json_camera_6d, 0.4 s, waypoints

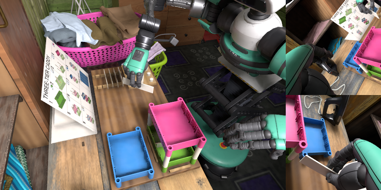R -19 -45 757, -8 66 74, -38 67 -64, 0, tips 15 39 124, 24 52 126, 6 53 125, -10 42 56, -22 42 51. L 251 114 451, -28 61 74, 90 43 -1, 96, tips 15 12 123, 21 -106 124, 4 -106 125, -12 -107 122, -28 -104 102. Base. Camera 752, 4 -70 -72
{"right": {"position": [-0.019, -0.045, 0.757], "rotation": [0.920, 0.335, -0.202, -0.383, 0.667, -0.638], "gripper": 0.000, "thumb": [0.015, 0.039, 0.124], "index": [0.024, 0.052, 0.126], "middle": [0.006, 0.053, 0.125], "ring": [-0.010, 0.042, 0.056], "little": [-0.022, 0.042, 0.051]}, "left": {"position": [0.251, 0.114, 0.451], "rotation": [0.324, -0.671, 0.667, 0.904, 0.427, -0.010], "gripper": 0.096, "thumb": [0.015, 0.012, 0.123], "index": [0.021, -0.106, 0.124], "middle": [0.004, -0.106, 0.125], "ring": [-0.012, -0.107, 0.122], "little": [-0.028, -0.104, 0.102]}, "base": [0.000, 0.000, 0.000]}

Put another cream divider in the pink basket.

{"right": {"position": [0.081, 0.020, 0.657], "rotation": [0.994, 0.037, 0.102, 0.040, 0.750, -0.660], "gripper": 0.000, "thumb": [0.016, 0.051, 0.120], "index": [0.022, 0.045, 0.123], "middle": [0.006, 0.048, 0.123], "ring": [-0.010, 0.042, 0.057], "little": [-0.021, 0.042, 0.051]}, "left": {"position": [0.251, 0.114, 0.450], "rotation": [0.324, -0.671, 0.667, 0.904, 0.427, -0.009], "gripper": 0.096, "thumb": [0.015, 0.012, 0.123], "index": [0.021, -0.106, 0.124], "middle": [0.004, -0.106, 0.125], "ring": [-0.012, -0.107, 0.122], "little": [-0.028, -0.104, 0.102]}, "base": [0.000, 0.000, 0.000]}
